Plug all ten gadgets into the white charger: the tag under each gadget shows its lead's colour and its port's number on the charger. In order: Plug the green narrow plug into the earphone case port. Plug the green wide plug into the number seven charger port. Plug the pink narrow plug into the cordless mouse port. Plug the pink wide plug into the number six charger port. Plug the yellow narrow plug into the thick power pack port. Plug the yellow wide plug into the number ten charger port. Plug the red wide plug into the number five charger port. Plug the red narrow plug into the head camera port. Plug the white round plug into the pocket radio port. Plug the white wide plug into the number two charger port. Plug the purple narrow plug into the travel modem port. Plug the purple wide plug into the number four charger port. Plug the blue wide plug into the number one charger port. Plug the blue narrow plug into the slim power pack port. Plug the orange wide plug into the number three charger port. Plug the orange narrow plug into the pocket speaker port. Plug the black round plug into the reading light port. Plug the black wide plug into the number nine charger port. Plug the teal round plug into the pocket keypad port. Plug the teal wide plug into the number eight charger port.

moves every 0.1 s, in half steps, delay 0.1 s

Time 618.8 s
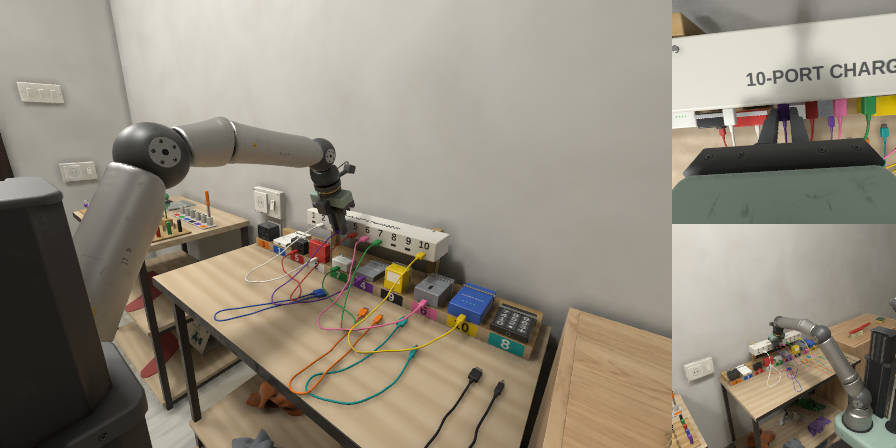C518 R505569450524593528576500435016e432510365

hold
hold
R498500498498500500511
hold
hold
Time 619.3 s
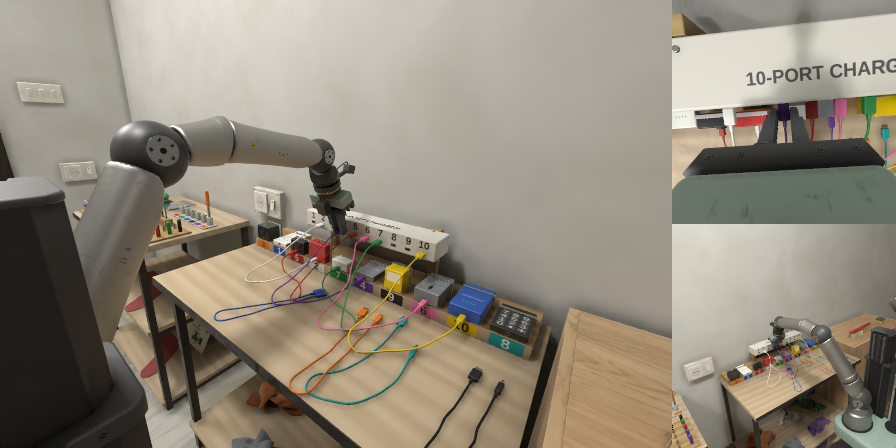C518 R505569450525593528576500435027e431510365

hold
R498496498
R493482493
R487470485
R473478464502508500500
R461496443500516500500
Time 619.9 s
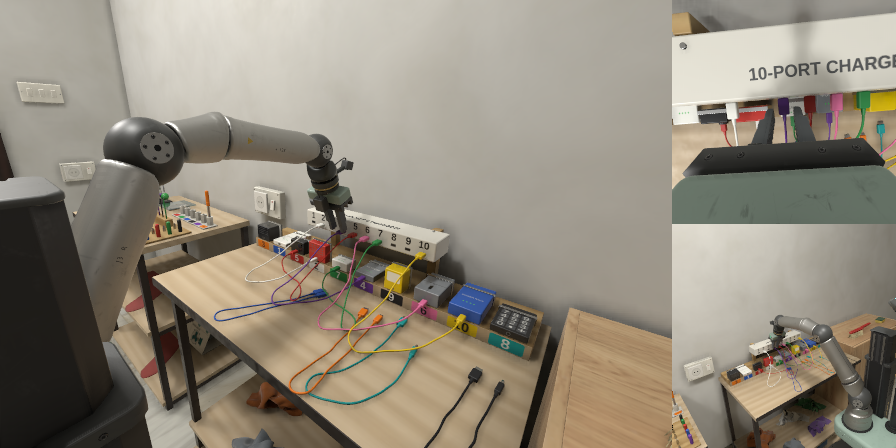C518 R503565447525593528575500434027e428506360

R453522431500524500500
R456548428500530500473
R458562428500530500500
R461566433500528500500
R472566449498522502500
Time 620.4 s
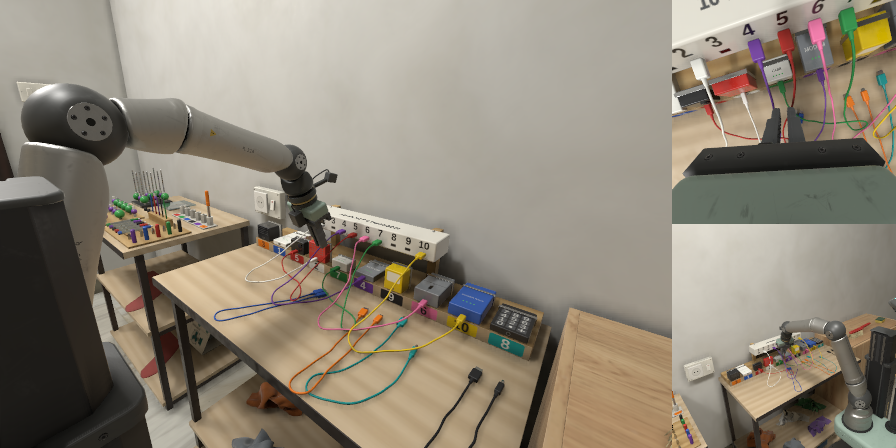C518 R491576428531592522557500418000e418498344

R484562470498516502500
R496550489
R502532498500502500500
R504516501
hold
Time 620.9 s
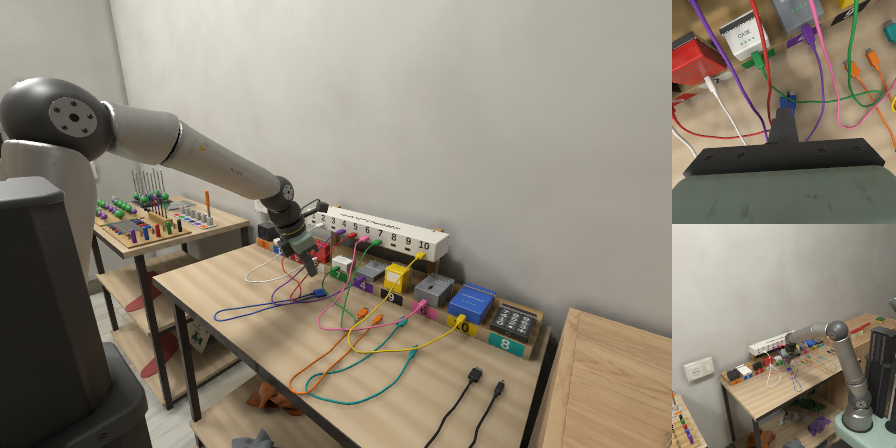C518 R488589422533593518548500412000e418499346

hold
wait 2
R498480500
R490464498500500502520
R462470486496506507500
R432488472493512515500
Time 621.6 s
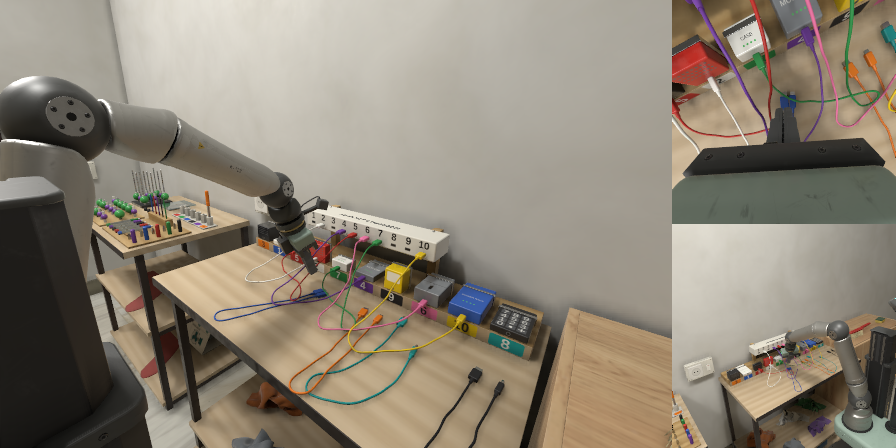C518 R486584421532593517547500412020e417497342

R417504466491516523500
R413518466488518528500
R409526465488518530500
R411526465488518528500
R421528467491516525500
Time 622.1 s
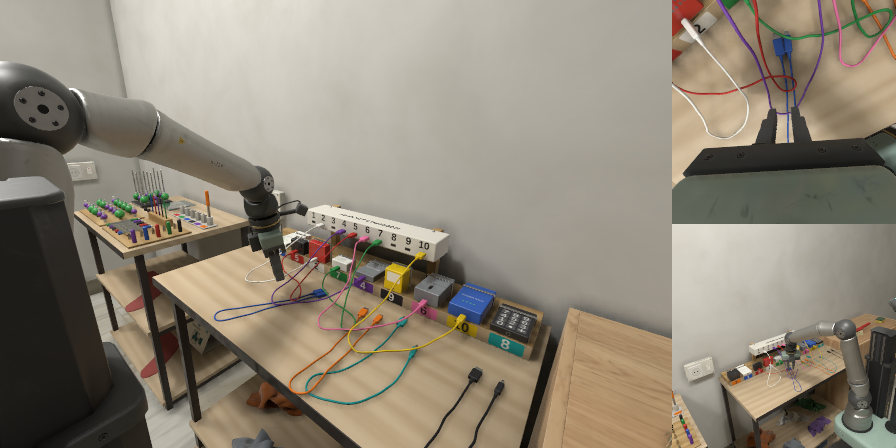C518 R462587412511599505533501406020e415496336

R434530474494510517500
R459528483496504509500
R479524494
R492514498
hold
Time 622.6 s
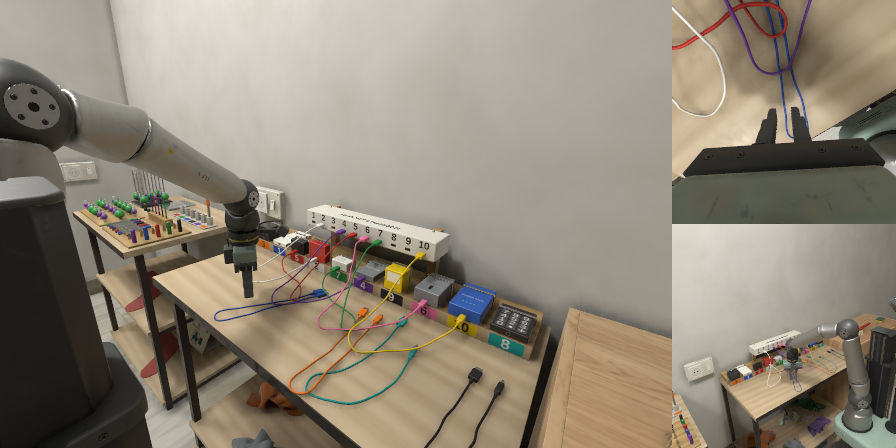C518 R450595407500600500527500404020e415495335

hold
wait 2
R508520502500502500494
R514538503
R510540502
R504532499
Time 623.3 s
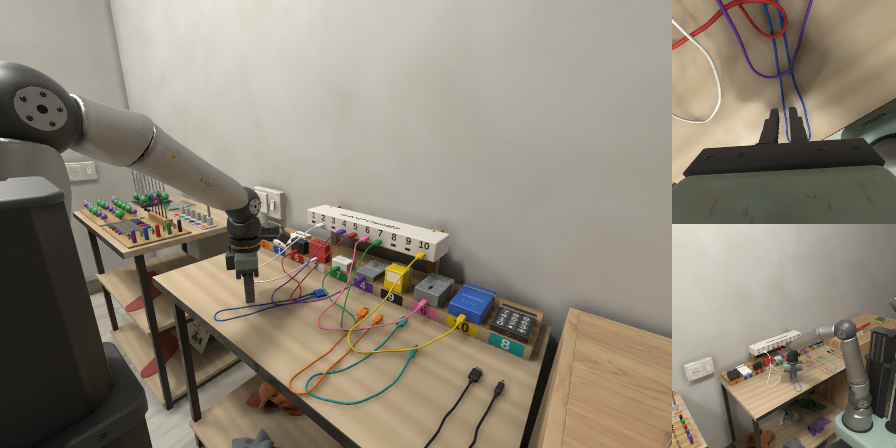C518 R451600408500600500526500403014e414496339

R500518500
R500506500
hold
R500504500500500500486
hold
hold
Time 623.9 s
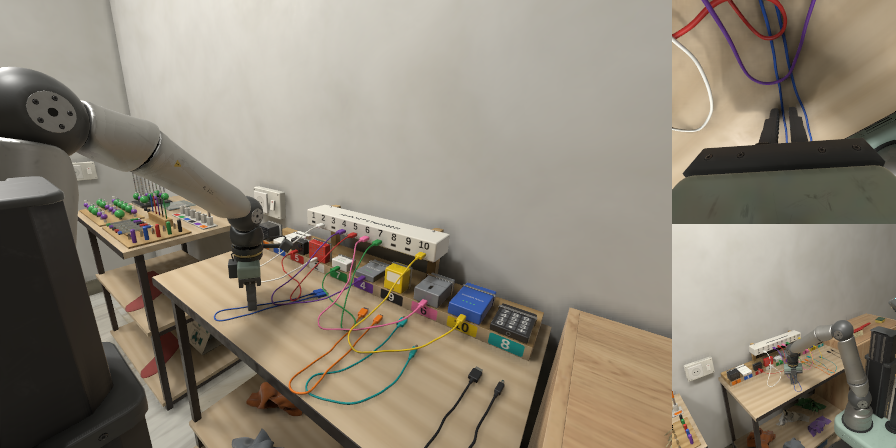C518 R452603407500600500526500403002e414497340

hold
R492502498
R477496495
R455494489
R440494483
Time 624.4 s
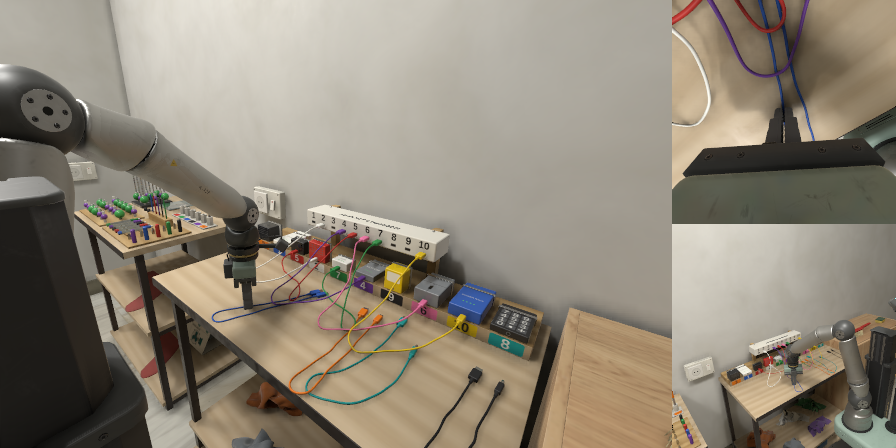C518 R447602406500600500526500403002e414496337

R430496481
R426498481
R424500480
R424500480
R426500481
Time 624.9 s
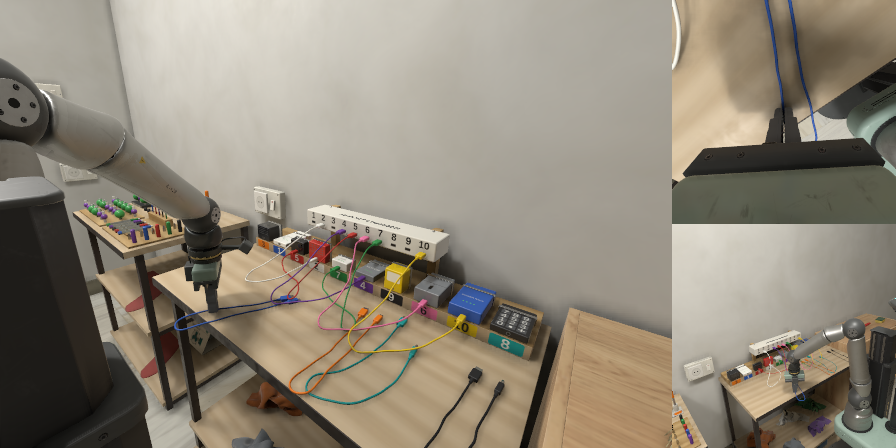C518 R426602401500600500526500403002e414494326

R428500481
R436500483
R452500486
R471500492
R488500498
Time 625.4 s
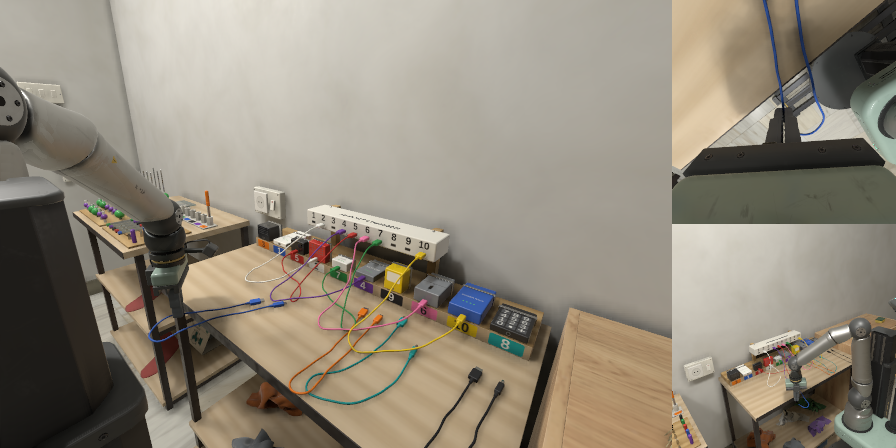C518 R412602397500600500526500403002e414493321

hold
R500500500
hold
hold
hold
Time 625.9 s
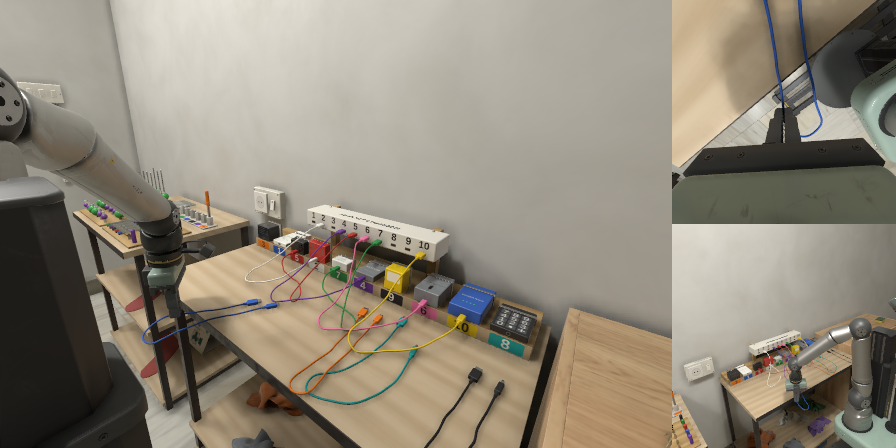C518 R411602397500600500526500403002e414493321

hold
hold
hold
hold
hold
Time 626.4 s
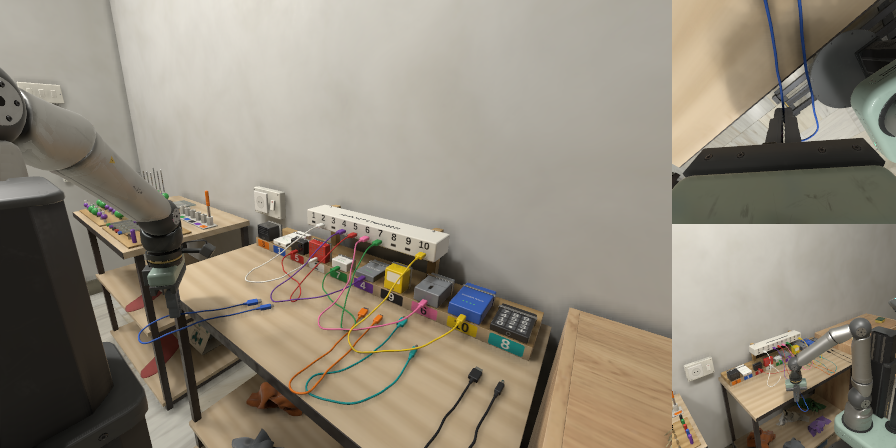C518 R411602397500600500526500403002e414493321

hold
hold
hold
R500500500500500500516
hold
hold
